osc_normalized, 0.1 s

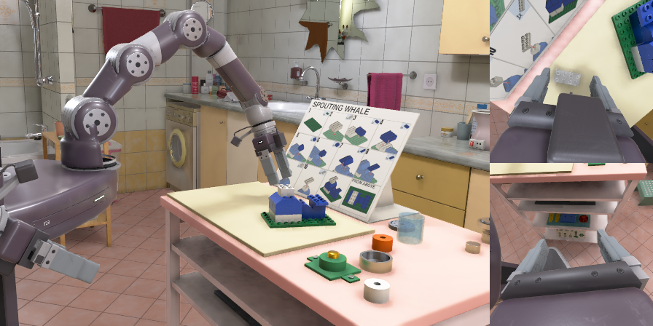R 274 -212 93, 42 70 -58, 87 -49 5, 94. L 442 508 72, 38 -7 -92, -19 -98 -1, 79. Base. Camera 692 -799 391, -25 94 -21, 96 26 2

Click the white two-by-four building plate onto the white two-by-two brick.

[0.000, 0.000, 0.000, 0.000, 0.000, 0.000, -1.00, -0.004, 0.008, -0.016, 0.001, -0.011, -0.018, -0.68, 0.000, 0.000, 0.000]
